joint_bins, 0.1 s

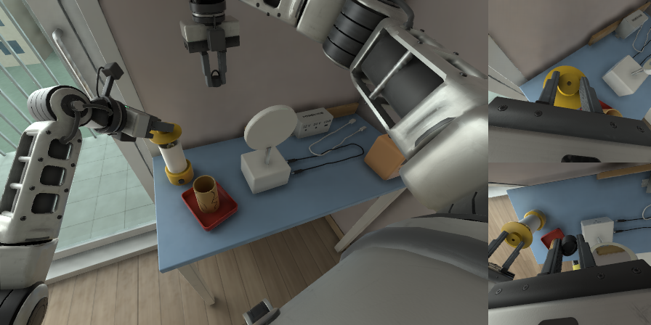R joints 96 31 -78 64 -92 105 -141, 557 -222 293, 0 0 -100, -11 -99 0, 24. L joints 47 0 -31 82 -136 75 -20, 568 -70 208, 39 -65 -65, -86 -51 0, 34. Torso joints 404. Base. Head -30 47. Camera 109 -40 516, 58 -34 -74, -50 -86 0

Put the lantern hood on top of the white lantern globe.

128 128 128 128 128 128 128 0 125 129 127 127 128 124 126 56 128 128 128 128 128 128
